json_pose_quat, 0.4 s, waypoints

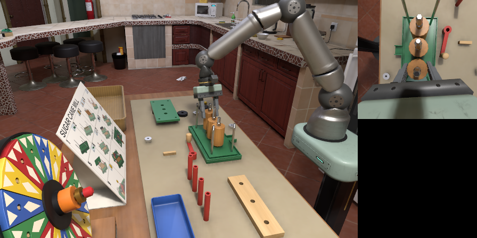R 505 -131 123, -4 34 -94, 99 13 0, 49. Base. Camera 848 803 592, -20 -87 -45, -98 22 1
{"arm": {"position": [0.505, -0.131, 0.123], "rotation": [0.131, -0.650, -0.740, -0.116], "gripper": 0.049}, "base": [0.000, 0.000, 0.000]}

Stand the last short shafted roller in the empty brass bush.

{"arm": {"position": [0.505, -0.131, 0.111], "gripper": 0.039}}
